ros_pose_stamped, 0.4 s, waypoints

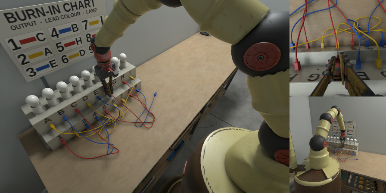R 697 -186 127, 0 0 -100, 29 96 0, 12. Base. Camera 279 290 688, 28 -66 -70, -91 -41 2
pose: {position: {x: 0.6972, y: -0.1864, z: 0.1269}, orientation: {x: 0.149, y: 0.989, z: 0.002, w: 0.001}}
gripper: {position: 0.0115}
base: {forward: 0.0000, left: 0.0000, turn_left: 0.000}

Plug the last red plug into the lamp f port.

pose: {position: {x: 0.7079, y: -0.1891, z: 0.1285}, orientation: {x: 0.147, y: 0.989, z: 0.000, w: 0.010}}
gripper: {position: 0.0000}
